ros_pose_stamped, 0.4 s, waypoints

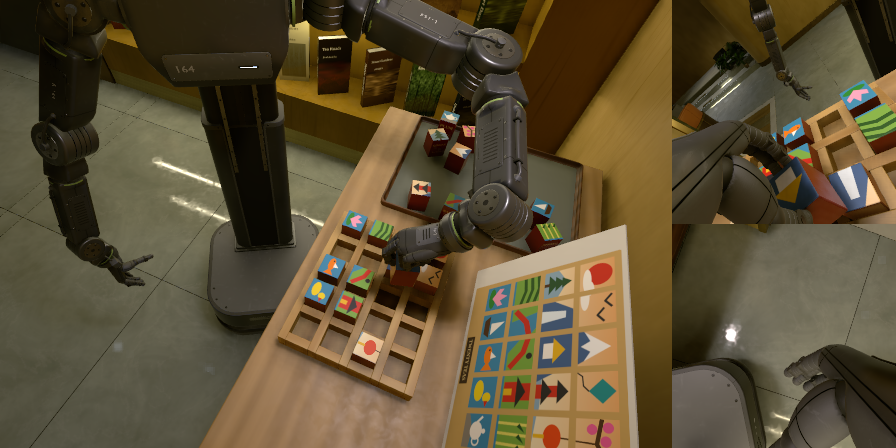R 180 -331 549, -40 68 -61, 43 -45 -78, 81, tips 13 -10 103, 18 89 104, 3 90 105, -11 90 102, -24 88 86. L 474 316 994, -1 -1 -100, 23 97 -1, 39, tips 13 -13 104, 20 -65 105, 5 -65 105, -8 -35 47, -18 -36 42. Base. Camera 819 113 1608, -58 11 -81, 13 99 4
right_pose: {position: {x: 0.1797, y: -0.3311, z: 0.5492}, orientation: {x: -0.848, y: -0.295, z: 0.087, w: 0.432}}
right_gripper: {position: 0.0806}
right_thumb: {thumb_x: 0.0125, thumb_y: -0.0104, thumb_z: 0.1033}
right_index: {index_x: 0.0177, index_y: 0.0890, index_z: 0.1043}
right_middle: {middle_x: 0.0033, middle_y: 0.0897, middle_z: 0.1053}
right_ring: {ring_x: -0.0105, ring_y: 0.0900, ring_z: 0.1022}
right_little: {little_x: -0.0237, little_y: 0.0879, little_z: 0.0857}
left_pose: {position: {x: 0.4740, y: 0.3162, z: 0.9935}, orientation: {x: -0.116, y: -0.993, z: 0.005, w: 0.002}}
left_gripper: {position: 0.0388}
left_thumb: {thumb_x: 0.0129, thumb_y: -0.0133, thumb_z: 0.1045}
left_index: {index_x: 0.0198, index_y: -0.0648, index_z: 0.1050}
left_middle: {middle_x: 0.0051, middle_y: -0.0647, middle_z: 0.1052}
left_ring: {ring_x: -0.0080, ring_y: -0.0353, ring_z: 0.0471}
left_little: {little_x: -0.0183, little_y: -0.0356, little_z: 0.0424}
base: {forward: 0.0000, left: 0.0000, turn_left: 0.000}

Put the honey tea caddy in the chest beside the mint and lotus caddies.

right_pose: {position: {x: 0.1799, y: -0.3311, z: 0.5491}, orientation: {x: -0.848, y: -0.301, z: 0.087, w: 0.428}}
right_thumb: {thumb_x: 0.0125, thumb_y: -0.0103, thumb_z: 0.1033}
right_index: {index_x: 0.0178, index_y: 0.0890, index_z: 0.1043}
right_ring: {ring_x: -0.0106, ring_y: 0.0899, ring_z: 0.1022}
left_pose: {position: {x: 0.4906, y: 0.2908, z: 0.9752}, orientation: {x: -0.262, y: -0.965, z: -0.002, w: 0.000}}
left_gripper: {position: 0.0244}
left_thumb: {thumb_x: 0.0138, thumb_y: -0.0321, thumb_z: 0.1006}
left_index: {index_x: 0.0189, index_y: -0.0551, index_z: 0.1034}
left_middle: {middle_x: 0.0049, middle_y: -0.0540, middle_z: 0.1023}
left_ring: {ring_x: -0.0081, ring_y: -0.0346, ring_z: 0.0477}
left_little: {little_x: -0.0180, little_y: -0.0356, little_z: 0.0424}
base: {forward: -0.0004, left: 0.0003, turn_left: 0.000}
